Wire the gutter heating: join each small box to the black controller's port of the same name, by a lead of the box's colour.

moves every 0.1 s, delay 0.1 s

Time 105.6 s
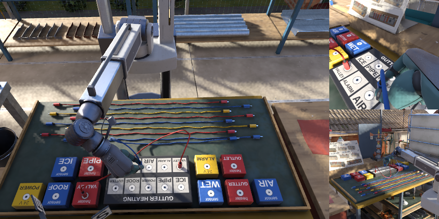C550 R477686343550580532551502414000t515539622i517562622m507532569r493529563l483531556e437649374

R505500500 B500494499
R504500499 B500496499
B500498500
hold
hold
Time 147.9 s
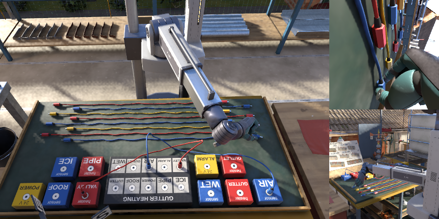C550 R593705385577561483519504598000t516539620i516561622m507532570r492528565l483531556e543669389

R498488500
R497486499t500511496l500500501
R497491499t501514494i502487496
hold
hold
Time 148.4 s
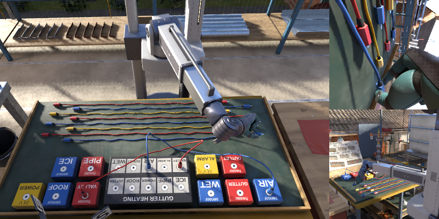C550 R593700385577561483519504598000t516536621i516560622m507532570r492529563l483531556e542665389

hold
R494487498501502500500
R488473497501505502500
R485465496501511504500
R484462494502517505500
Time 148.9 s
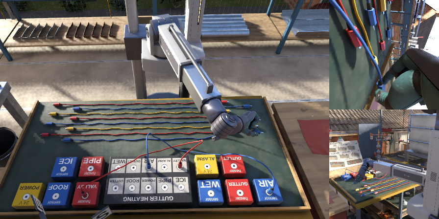C550 R589692384575563479525503597000t516537621i516561622m507532570r492529563l483531556e538656392

R483462492503522507500
R483464490504525508500t501516493i503482494r500500499
R484469489505526508500t502520491i504479493
R484474489506526507500t502523489i504475491
R483479488506526507500t503526487i504472489
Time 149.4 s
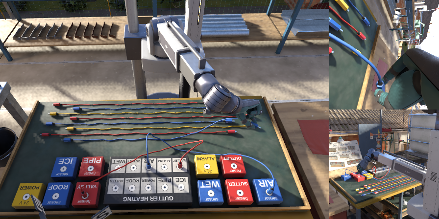C550 R580674379550575456563503577000t516537620i519560622m507532570r492529563l483531556e532636401

R483482487507526507500t503529484i502468485
R483485487508526506500t505530483i504468485
R482489486509526505500t505534481i506465483
R481491485510526504500
R481493485510526503500t505531484i506469486
